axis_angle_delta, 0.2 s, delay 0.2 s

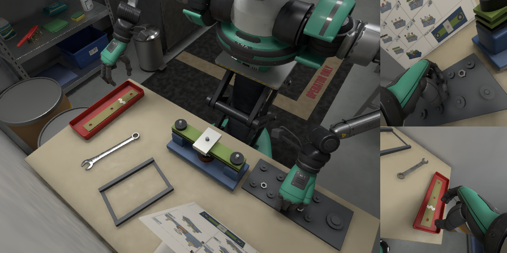R 402 -338 953, -1 1 -100, 98 -20 -1, 54, tips 15 12 125, 24 81 125, 7 81 125, -10 40 66, -22 39 60. L 426 329 845, -1 1 -100, -100 -9 1, 5, tips 18 -32 106, 19 -60 108, 6 -43 72, -10 -40 64, -21 -40 57. Base. Camera 772 282 1542, -46 -38 -80, -60 80 -3

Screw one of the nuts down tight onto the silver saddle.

right position: 0.0 0.0 0.0; gripper: 5.4; thumb: 0.0 0.1 0.0; index: 0.0 0.0 0.0; middle: 0.0 0.0 0.0; ring: 0.0 0.0 -0.1; little: 0.0 0.0 0.0
left position: 0.1 -2.0 4.6; rotation: -0.01 -0.01 1.00 7.9; gripper: 0.0; thumb: 0.1 -0.9 -0.4; index: 0.2 1.0 -0.5; middle: 0.0 0.0 -0.5; ring: 0.0 0.0 -0.5; little: 0.1 -0.1 -0.3
base: 0.0 0.0 0.0
